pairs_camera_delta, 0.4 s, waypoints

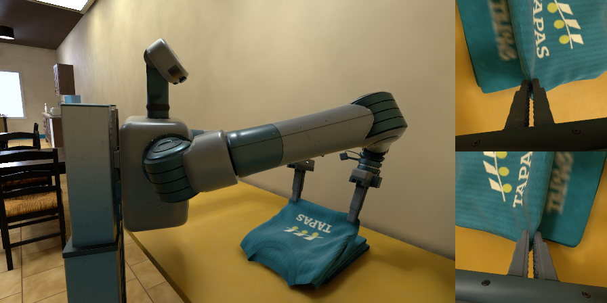R 420 225 829, -26 96 7, 72 14 68, 8. L 275 189 992, -16 99 -3, -73 -14 -67, 7. Base. Camera 1293, 3 -98 -18

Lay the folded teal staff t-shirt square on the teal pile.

R: position x=+32 y=+40 z=+37 rotation rx=-0.1 ry=+0.1 rz=-0.2 grip=-1 | L: position x=+32 y=+40 z=+37 rotation rx=-0.1 ry=-0.1 rz=+0.2 grip=-1 | base forward=+0 left=+0 turn_left=+0.0
